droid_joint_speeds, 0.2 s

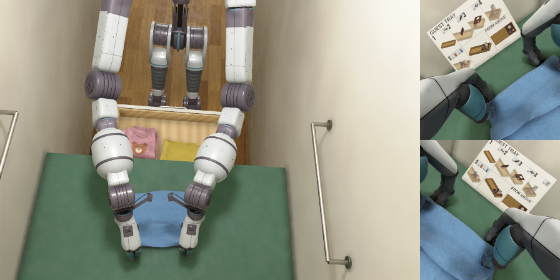R joints 55 10 -36 48 26 -49 10, 918 -110 823, 4 1 -100, 98 18 4, 33, tips 21 25 154, 30 78 155, 6 79 155. L joints 53 8 -34 53 16 -57 23, 896 87 827, -2 0 -100, -100 3 2, 15, tips 22 -41 153, 30 -76 154, 6 -76 154. Torso joints 569. Base. Camera 1249 18 2385, -46 9 -88, -2 99 11

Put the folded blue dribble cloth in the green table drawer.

[0.03, -0.02, 0.00, -0.07, 0.01, 0.03, -0.03, 0.78, 0.000, 0.000, 0.000, 0.000, -0.020, 0.000, 0.000, -0.021, 0.000, 0.02, -0.01, 0.00, -0.05, 0.00, 0.02, -0.01, 0.95, 0.000, -0.014, 0.000, 0.000, 0.015, 0.000, 0.000, 0.015, 0.000, 0.000, 0.000, 0.000, 0.00]
